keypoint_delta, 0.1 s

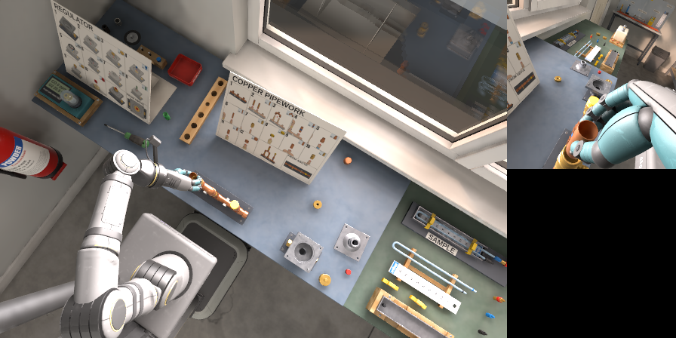R -159 864 147, 22 92 31, 81 0 -58, 17, tips 12 24 104, 18 53 105, 3 54 105. Base. Camera 1176, 2 98 19, 100 -2 0

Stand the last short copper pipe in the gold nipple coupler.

R500506501511501490487502507t501505499i500497499m500499500 B500500500
